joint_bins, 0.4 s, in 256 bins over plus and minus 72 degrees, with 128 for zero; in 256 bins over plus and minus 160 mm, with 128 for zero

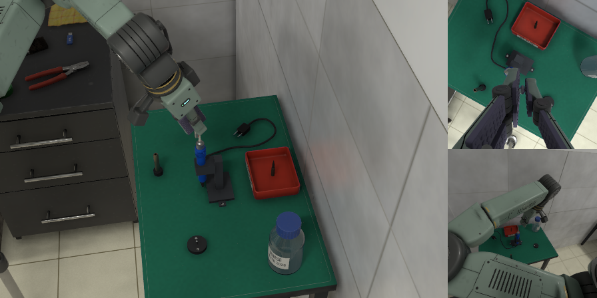R joints -75 103 67 133 87 98 88, 619 81 237, 31 20 -93, 55 -83 0, 6. Torso joints 510. Camera 619 -687 1020, 4 67 -74, 100 -8 -2

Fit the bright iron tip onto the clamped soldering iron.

121 130 129 125 128 124 137 0 128
